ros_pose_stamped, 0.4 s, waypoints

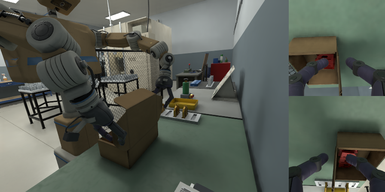R 539 -168 155, 0 42 -91, -100 -1 0, 30, tips 0 -23 146, 0 23 147. L 537 163 155, 1 -42 -91, 100 1 0, 29, tips 0 24 146, 0 -22 146. Base. Camera 811 -405 377, -53 81 -26, 85 53 -8
right_pose: {position: {x: 0.5392, y: -0.1681, z: 0.1546}, orientation: {x: -0.694, y: 0.687, z: 0.153, w: 0.154}}
right_gripper: {position: 0.0299}
right_thumb: {thumb_x: 0.0000, thumb_y: -0.0231, thumb_z: 0.1460}
right_index: {index_x: 0.0000, index_y: 0.0234, index_z: 0.1467}
left_pose: {position: {x: 0.5370, y: 0.1629, z: 0.1549}, orientation: {x: 0.688, y: 0.693, z: -0.151, w: 0.155}}
left_gripper: {position: 0.0295}
left_thumb: {thumb_x: 0.0000, thumb_y: 0.0236, thumb_z: 0.1458}
left_index: {index_x: 0.0000, index_y: -0.0225, index_z: 0.1461}
base: {forward: 0.0000, left: 0.0000, turn_left: 0.000}

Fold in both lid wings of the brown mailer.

right_pose: {position: {x: 0.5386, y: -0.1685, z: 0.1541}, orientation: {x: -0.694, y: 0.687, z: 0.153, w: 0.154}}
right_gripper: {position: 0.0202}
right_thumb: {thumb_x: 0.0000, thumb_y: -0.0181, thumb_z: 0.1460}
right_index: {index_x: 0.0000, index_y: 0.0184, index_z: 0.1467}
left_gripper: {position: 0.0217}
left_thumb: {thumb_x: 0.0000, thumb_y: 0.0196, thumb_z: 0.1458}
left_index: {index_x: 0.0000, index_y: -0.0185, index_z: 0.1461}
base: {forward: -0.0001, left: -0.0001, turn_left: 0.000}
